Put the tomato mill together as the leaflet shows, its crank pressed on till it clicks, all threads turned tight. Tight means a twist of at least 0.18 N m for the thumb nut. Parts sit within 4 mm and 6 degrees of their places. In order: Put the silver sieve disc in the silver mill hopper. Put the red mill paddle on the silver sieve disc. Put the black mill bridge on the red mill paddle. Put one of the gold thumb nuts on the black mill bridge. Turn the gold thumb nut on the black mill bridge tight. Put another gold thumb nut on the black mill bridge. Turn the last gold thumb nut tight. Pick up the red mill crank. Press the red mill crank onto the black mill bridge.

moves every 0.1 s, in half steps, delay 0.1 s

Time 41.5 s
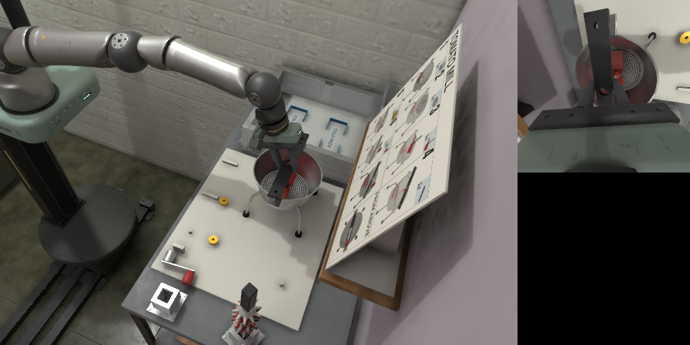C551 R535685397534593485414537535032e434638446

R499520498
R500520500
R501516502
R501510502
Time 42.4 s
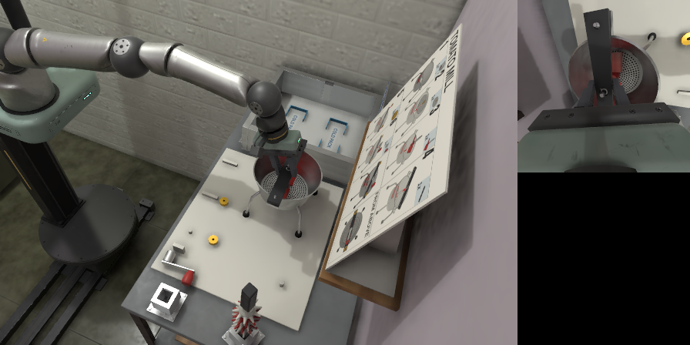C551 R535690397533593486413536534032e435641445

R500508500500500500508
hold
hold
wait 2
R482470503496496500500
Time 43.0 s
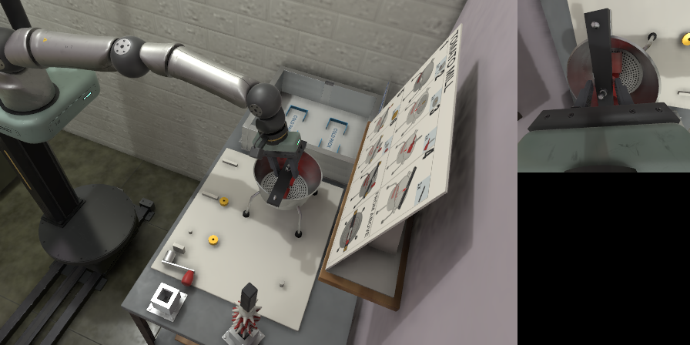C551 R535691397533593486413536534040e435641445

R463442504492492501500
R448436510487486499500
R437454499480480499500
R432468497477476501500
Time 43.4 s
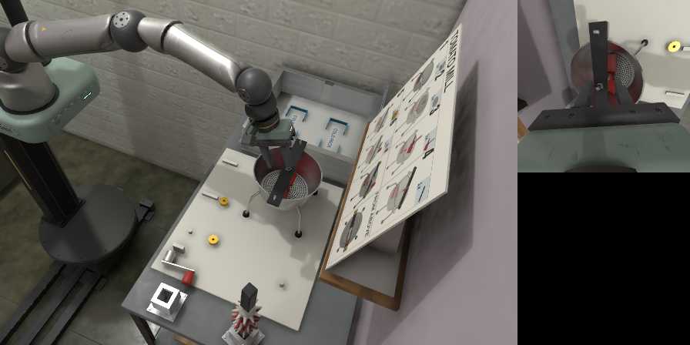C551 R527681397536592482411539524040e433624465

R436482491475474502500
R446498485475474502500
R456512481477474501500
R461524477477474501500
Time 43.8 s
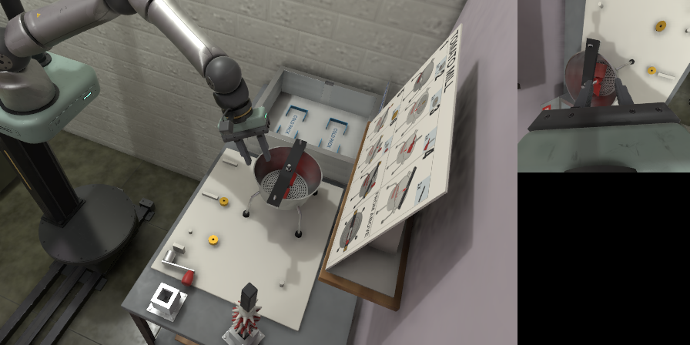C551 R515677395540588473409541501040e429615475

R464534474475474502500
R468538474475474502500
R469540472477474501500
R468538470476474499500e488478477
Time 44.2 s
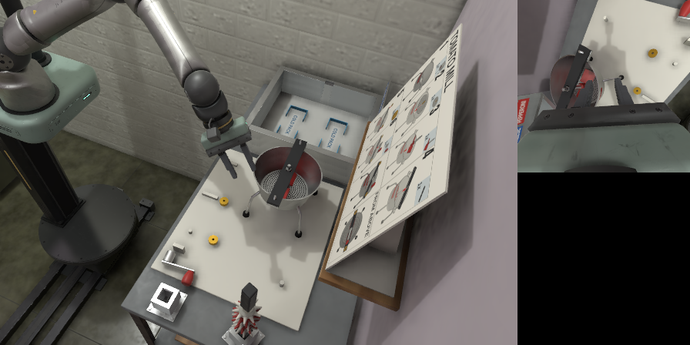C551 R506684390545582466411539475040e425610477

R469540471476472499500
R470540473477472501500
R470538473477472501500e495492467
R470540473475472502500e512520493
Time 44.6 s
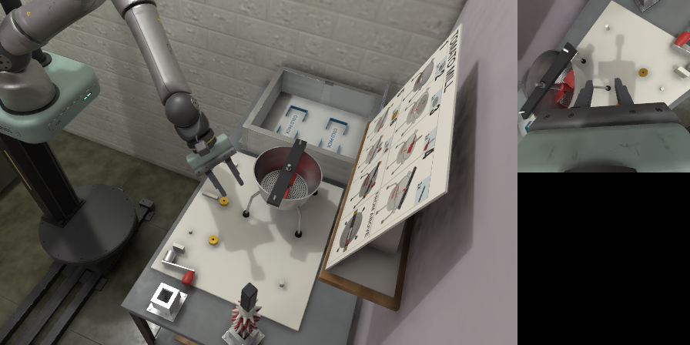C551 R499694383554575462420532449040e422604468

R470542473475474502500e527542508
R469540472476474499500
R472538473476472499500
R472538474474472500500
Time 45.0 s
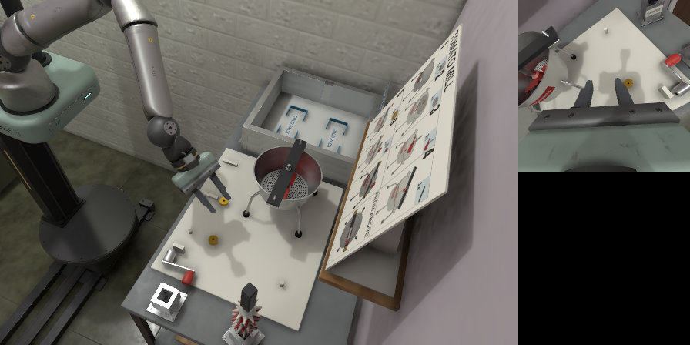C551 R492703377561569460431522431040e427612470

R470538473474474500500
R470538473476474499500
R470538473476474499500
R477528481482480499500
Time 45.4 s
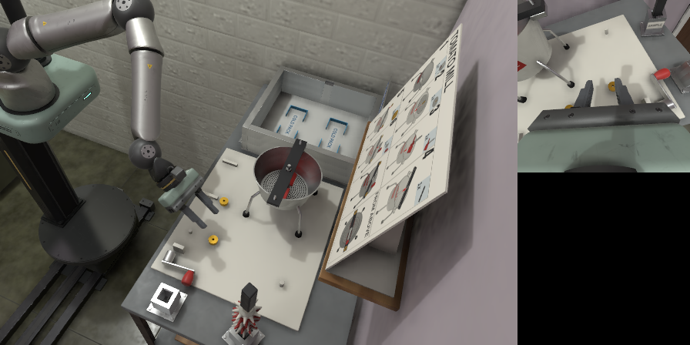C551 R485712371570560462449505414040e435632469

R491512493
hold
R501500502500500500500
hold
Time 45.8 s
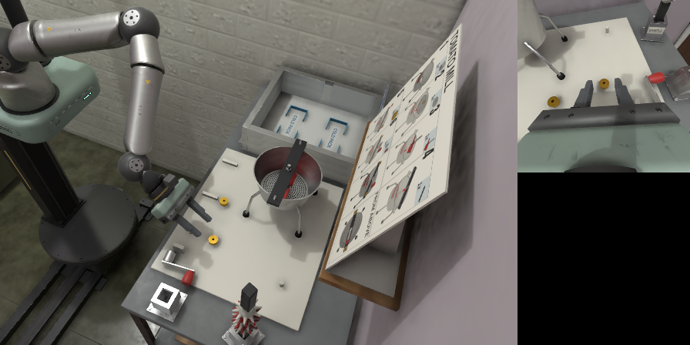C551 R483715369573557463455500411040e436635468

R507514497
R522536489
R527544487
R523538488
